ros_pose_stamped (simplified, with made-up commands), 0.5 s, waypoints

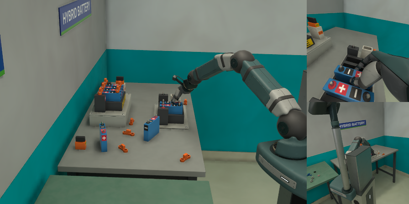R 216 -751 97, 49 -16 -86, -47 -87 -11, 12, tips 15 26 124, 18 61 126, 7 45 63. Base. Camera 969 975 798, -33 -88 -35, -94 34 3
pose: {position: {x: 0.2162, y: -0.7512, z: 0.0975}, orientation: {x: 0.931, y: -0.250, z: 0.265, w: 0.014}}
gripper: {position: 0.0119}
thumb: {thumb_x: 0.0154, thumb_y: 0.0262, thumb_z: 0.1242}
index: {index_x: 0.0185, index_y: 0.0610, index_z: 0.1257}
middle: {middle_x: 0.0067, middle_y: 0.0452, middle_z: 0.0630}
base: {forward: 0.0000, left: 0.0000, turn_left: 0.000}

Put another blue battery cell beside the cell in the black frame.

pose: {position: {x: 0.2193, y: -0.7487, z: 0.0950}, orientation: {x: 0.931, y: -0.252, z: 0.263, w: 0.008}}
gripper: {position: 0.0208}
thumb: {thumb_x: 0.0144, thumb_y: 0.0205, thumb_z: 0.1236}
index: {index_x: 0.0158, index_y: 0.0693, index_z: 0.1250}
middle: {middle_x: 0.0067, middle_y: 0.0443, middle_z: 0.0680}
